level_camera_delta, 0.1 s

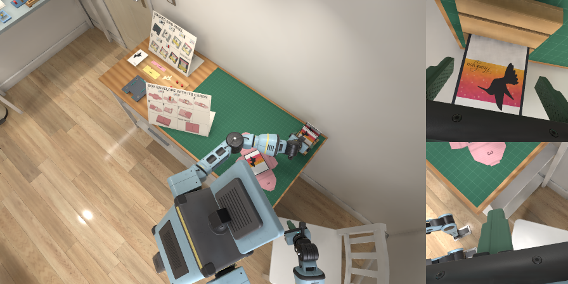R 299 1399 157, -14 74 66, 98 -1 22, 0. L 454 1485 649, 53 67 52, -70 0 72, 110. Base. Camera 2399, -6 91 40, 100 6 0

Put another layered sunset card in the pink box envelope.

R500500500 L501500501500500500500 B500500500
